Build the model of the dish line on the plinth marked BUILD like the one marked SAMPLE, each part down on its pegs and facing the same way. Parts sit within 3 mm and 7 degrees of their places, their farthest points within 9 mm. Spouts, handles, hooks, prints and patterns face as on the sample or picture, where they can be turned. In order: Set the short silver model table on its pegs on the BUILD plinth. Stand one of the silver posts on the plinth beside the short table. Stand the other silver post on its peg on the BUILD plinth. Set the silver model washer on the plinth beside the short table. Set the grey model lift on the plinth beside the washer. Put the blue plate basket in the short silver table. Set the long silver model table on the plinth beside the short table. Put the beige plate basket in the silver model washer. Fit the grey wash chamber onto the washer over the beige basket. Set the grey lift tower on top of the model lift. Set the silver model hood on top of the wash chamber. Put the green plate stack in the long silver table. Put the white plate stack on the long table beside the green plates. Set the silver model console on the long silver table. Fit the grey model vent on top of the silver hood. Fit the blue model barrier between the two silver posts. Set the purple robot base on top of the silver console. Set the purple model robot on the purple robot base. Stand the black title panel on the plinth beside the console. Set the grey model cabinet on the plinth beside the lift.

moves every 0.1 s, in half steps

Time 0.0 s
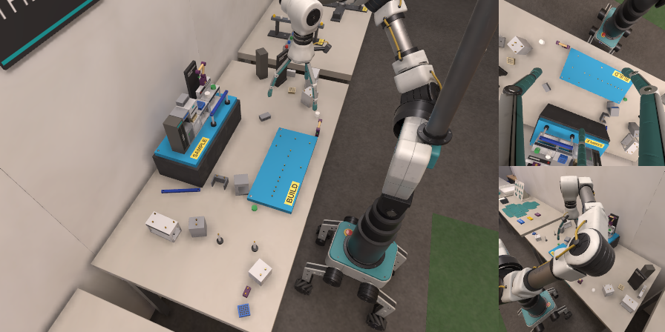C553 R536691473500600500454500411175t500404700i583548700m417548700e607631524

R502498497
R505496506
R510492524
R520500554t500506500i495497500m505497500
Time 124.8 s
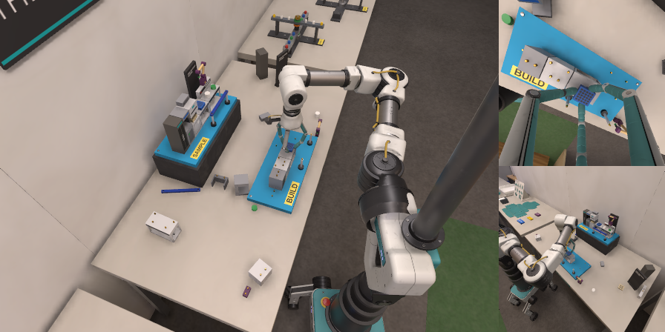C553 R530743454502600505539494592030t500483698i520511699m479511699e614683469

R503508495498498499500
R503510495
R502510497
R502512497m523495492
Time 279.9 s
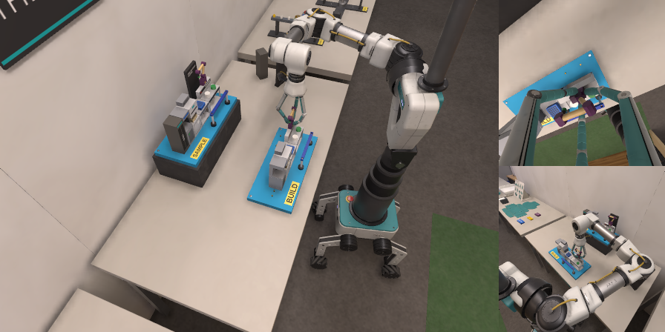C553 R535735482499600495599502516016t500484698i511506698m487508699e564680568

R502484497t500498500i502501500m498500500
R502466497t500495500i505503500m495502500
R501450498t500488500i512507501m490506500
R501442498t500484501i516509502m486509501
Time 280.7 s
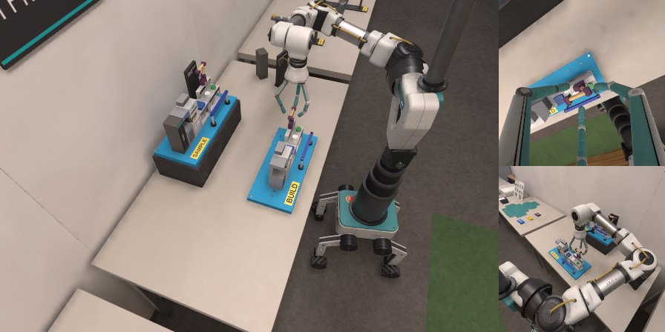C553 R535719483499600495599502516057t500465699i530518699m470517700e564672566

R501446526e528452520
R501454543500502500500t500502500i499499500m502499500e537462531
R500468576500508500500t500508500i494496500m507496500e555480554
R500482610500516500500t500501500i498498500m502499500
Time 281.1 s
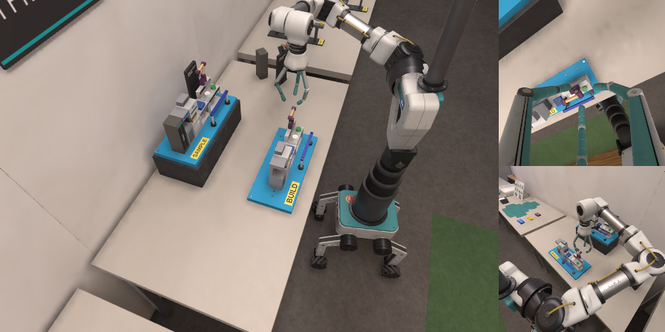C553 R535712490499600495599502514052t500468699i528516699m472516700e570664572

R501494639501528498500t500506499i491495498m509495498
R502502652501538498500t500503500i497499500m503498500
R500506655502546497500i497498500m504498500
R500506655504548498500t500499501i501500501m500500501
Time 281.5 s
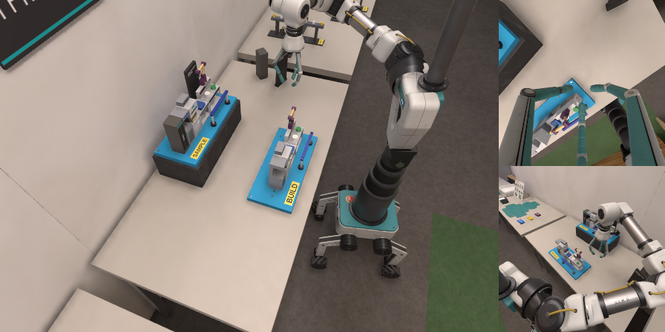C553 R535712520499600495599500489040t500473699i523513699m478513699e587668587

R500506655504548498500t500506499i492495498m508495498
R500506655504548498500t500501500i500500501m501500500
R500506655504548498500t500504499i496498499m504498499
R501506656506548499500t500499501i503502501m496502501
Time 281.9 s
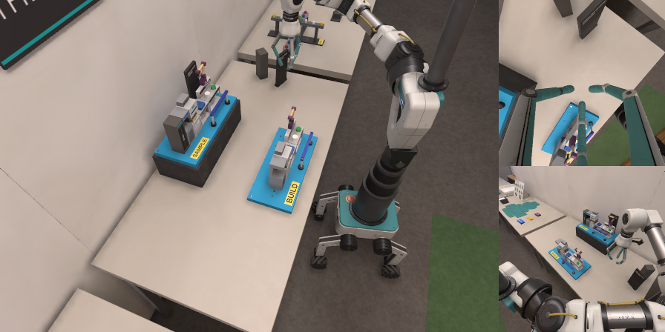C553 R534714549500600497592499460032t500476699i519511699m482511698e602672596

R498508656506548499500e571510529
R500510655506546499500
R501514646504536498500
R500520633503524500500
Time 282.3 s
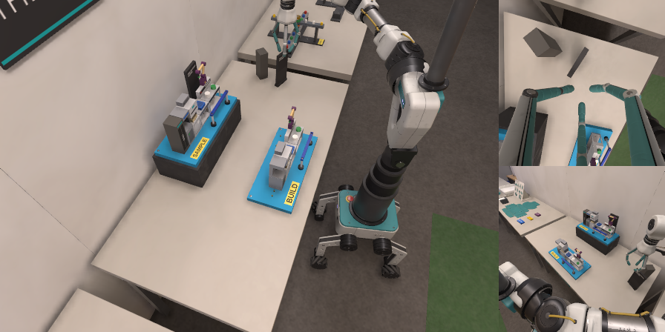C553 R534716577500600499578499438037t500475700i521512699m479512699e614674600

R501524602503514500500
R499524566
R501516530
R501508508
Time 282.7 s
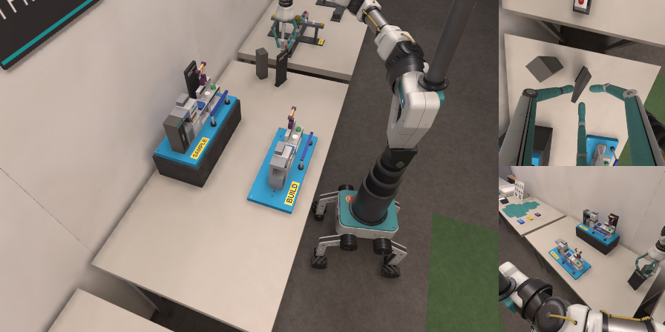C553 R534720589501600499575499434037t500475700i521512699m479512699e617676601

hold
R502498497
hold
R502498497
R501512496502500501500
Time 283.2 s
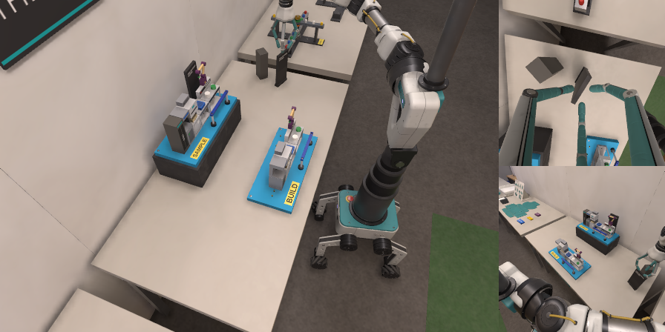C553 R534721589500600500575500434037t500475700i521512699m479512699e618676601

R501528496
R501538496
R501534496
R502522497
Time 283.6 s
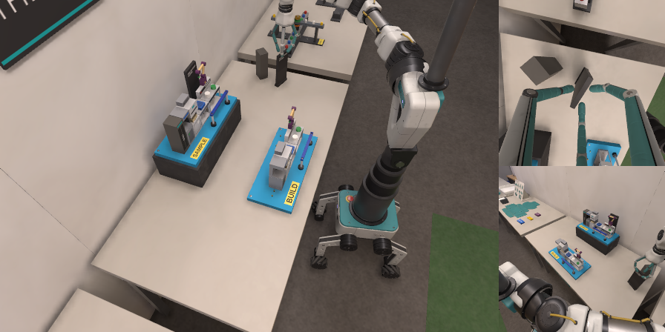C553 R534727589500600500576500434037t500475700i521512699m479512699e619678602

hold
hold
Rt500503499i499499500m501499500
Rt500508499i494496500m506497500
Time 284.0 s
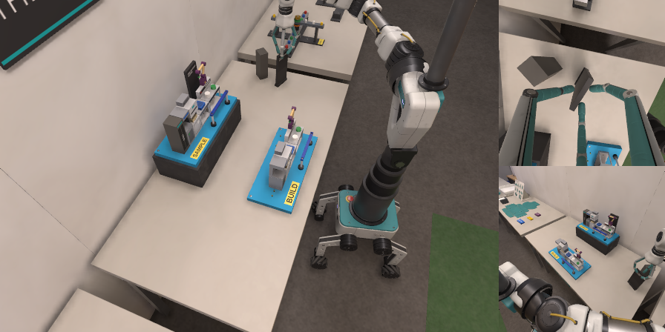C553 R534728589500600500575500434036t500476700i521512699m479512699e619678602

Rt500512500i490494500m510495500
Rt500511500i490495500m510495500
Rt500501500i497499500m502499500
Rt500506497i491494496m509494496
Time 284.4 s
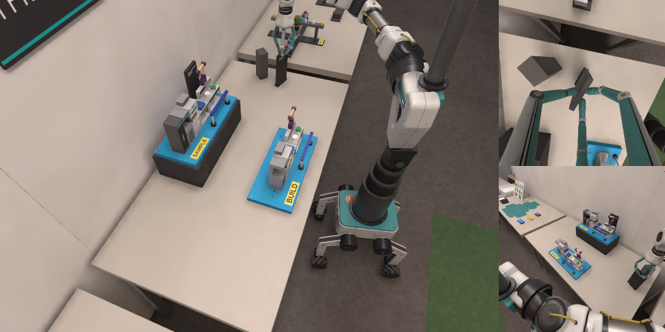C553 R534728589500600500575500434017t500486700i512508700m488508700e619678602

Rt500514494i483488492m517489492
Rt500518493i480487490m520487490
Rt500518493i486488493m513489493
Rt500520493i487487494m512487495
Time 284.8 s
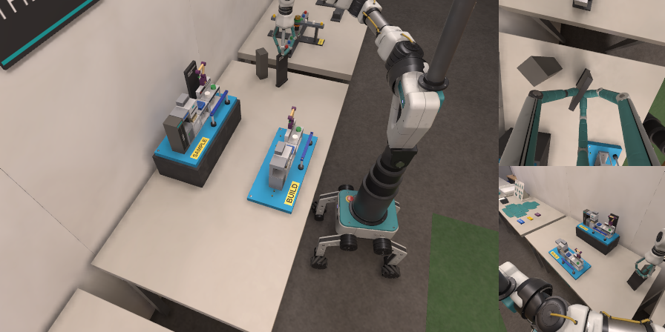C553 R534728589500600500576500434007t500487698i505506697m495506696e619678602

Rt500518494i484487493m515488493
Ri484487492
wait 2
R500486483
R498474464
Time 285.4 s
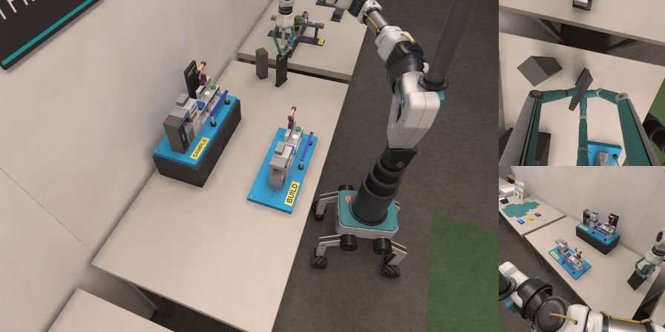C553 R534728589500600500575500434006t500487698i505506697m496506697e619678602

R496468440500498500500
R494470422500496500500e475484494
R493474397500494500500
R489474374502490501500
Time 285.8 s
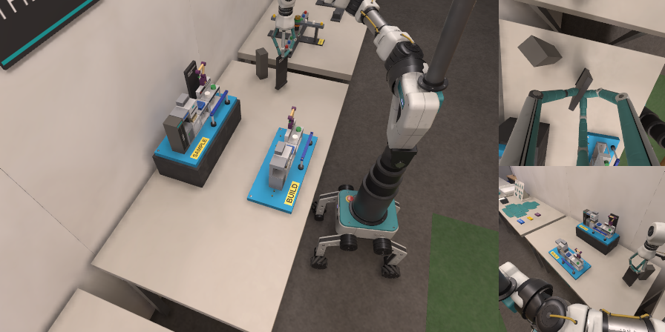C553 R533723576500600500577500436006t500487698i505506697m496506697e614676600

R489476354502486501500
R489480344499484502500
R488482339499482502500
R488484339499482502500e414482458
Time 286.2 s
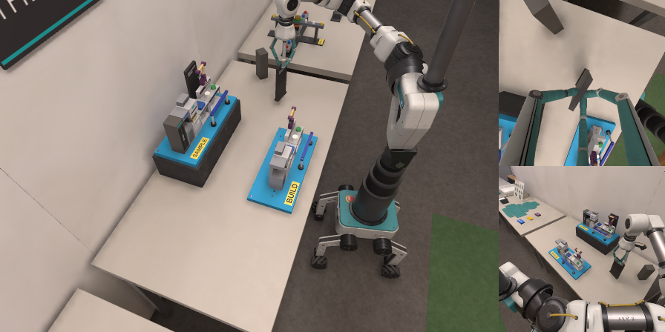C553 R530720553499600501582502442006t500487698i505506697m496506697e601673596

R488484339500482500500e409478449
R488484339500482500500e410474443
R488484339500482500500
R489484340499482502500
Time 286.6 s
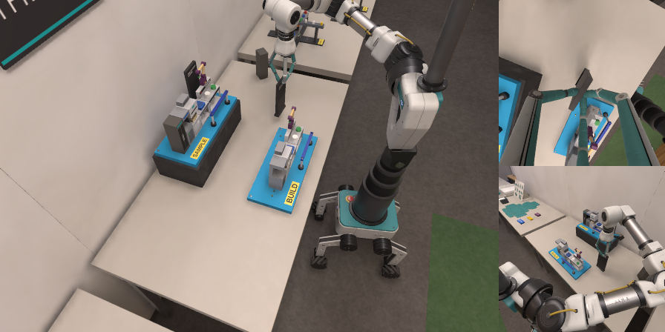C553 R527718521498600502588502453006t500487698i505506697m496506697e584668584

R489488344499482502500
R489492354499486502500
R491498373499490502500
R494504395499494502500
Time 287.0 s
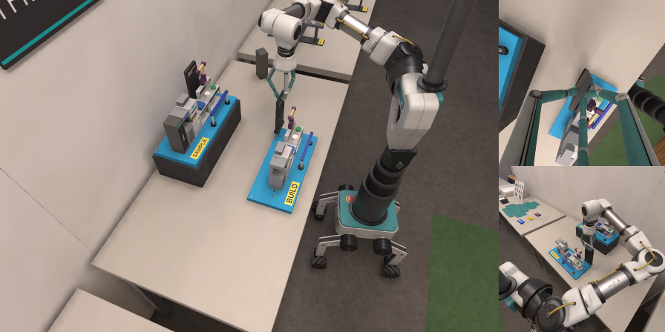C553 R525717494498600502592503462006t500487698i505506697m496506697e568664569

R496510423
R498516447
R499512470500500500500
hold
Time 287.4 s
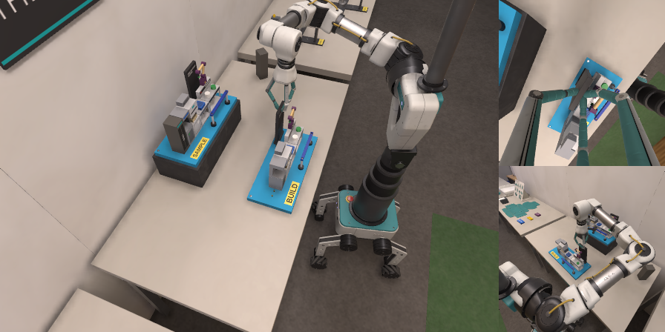C553 R524719484498600501593503463006t500487698i505506697m496506697e562665561

hold
hold
R503498500
R503502500
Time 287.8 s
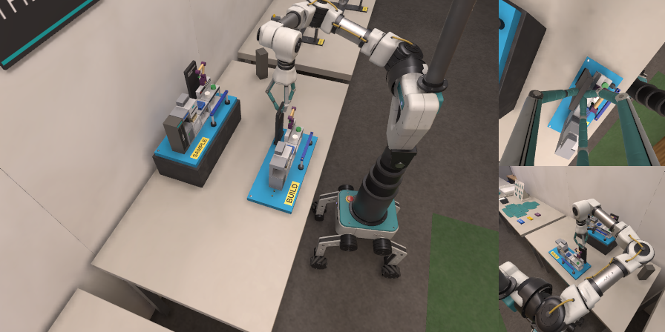C553 R524719483498600501593503463006t500487698i505506697m496506697e562665561

R502506501
R502510501
R503510500e506502509
R502512497
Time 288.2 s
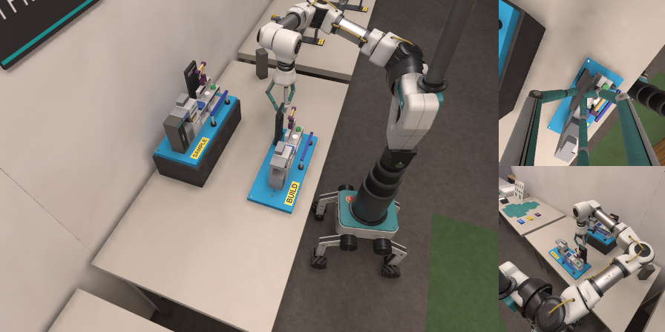C553 R524721484498600501593503463006t500487698i505506697m496506697e562665562

R502510497
R502514497
R501516498
R501512498
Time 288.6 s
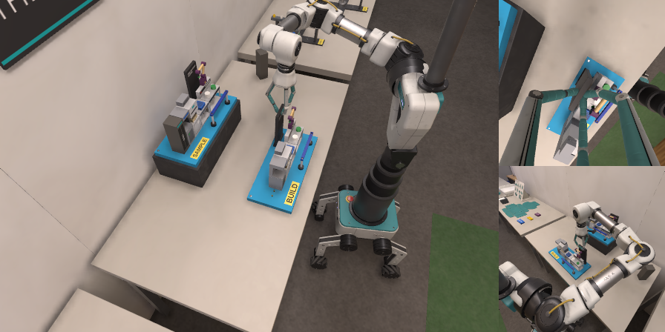C553 R524723483497600501593503463006t500487698i504506697m496506697e562666562

hold
hold
hold
R503506500
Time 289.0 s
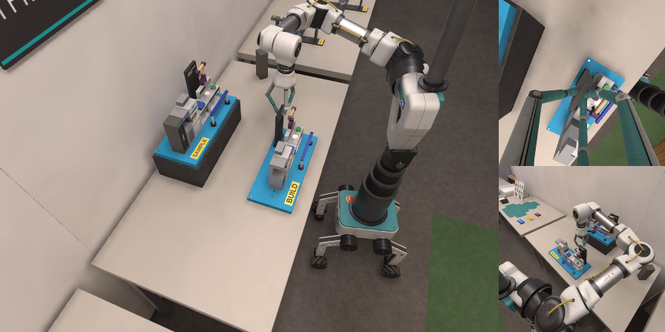C553 R524724483497600501593503463006t500487698i504506697m496506697e562666562

Rt500517494i487489493m514489493
R503504500t500508497i494495497m506495497
R503500500t500499500i500500501m500500501
R503498500i501500500m499500500
Rt500498500i501500500m499500500
R501482498t500498500i502500499m498500499
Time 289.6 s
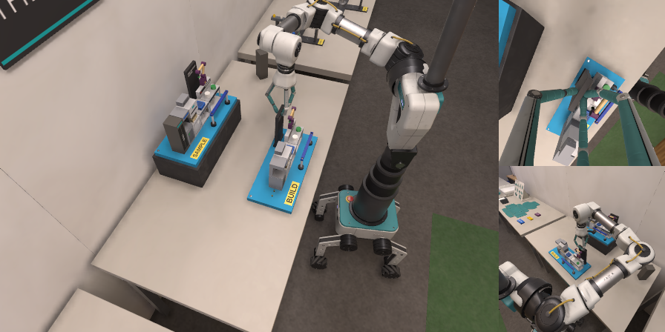C553 R524724484498600501593503463011t500484698i506508697m494507697e562666562

R501462498t500499500i501500500m499500500
R500430514t500494500i509504500m492504500
R499408539500502500500t500488501i515507502m485506502e532446518
R495422583500516500500t500483501i519509502m481508502e553450546
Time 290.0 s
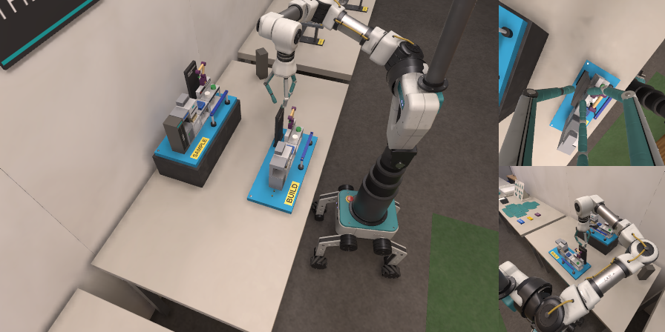C553 R524714486498600501593503462027t500477699i514511698m486511697e564661563

R491458622500534500500t500482501i519509502m481509502e571474573
R488498644500556500500t500484500i517508501m484509501
R485512647499576502500t500492500m489506500
R489516639500588503500
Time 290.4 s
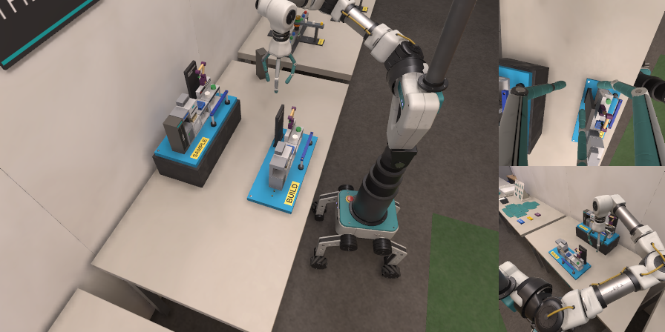C553 R521710513498600501572503431073t500456700i537522700m463522699e577659576

R489516632502594501500
R488516629500594500500
R487516628500594500500
R488516629500594500500
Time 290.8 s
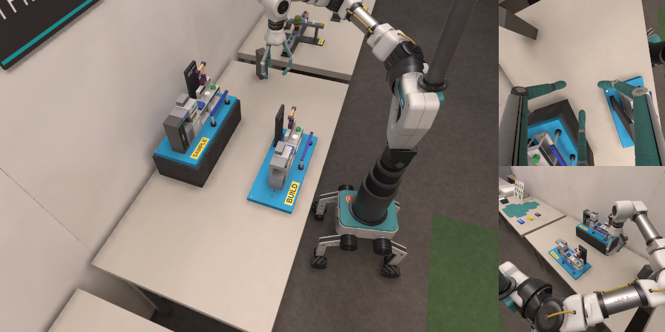C553 R519714537499600502522502402075t500457700i537522700m462522699e588663586

R490516631500594500500
R490516631500594500500e548512529
R489516632500594500500
R487514631500594500500
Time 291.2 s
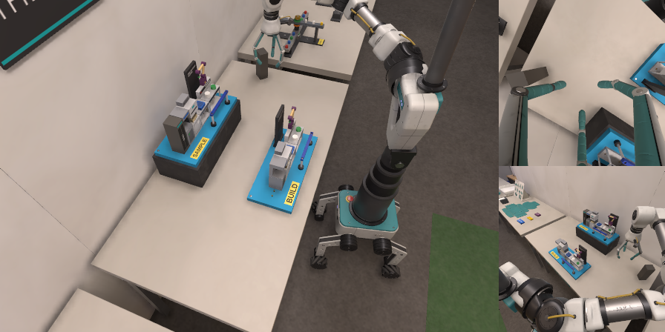C553 R517717559500600501471501404075t500457700i537522700m462522699e596665592

R487514631499594502500
R489518632499592502500
R490522638500590500500
R489526639500576500500
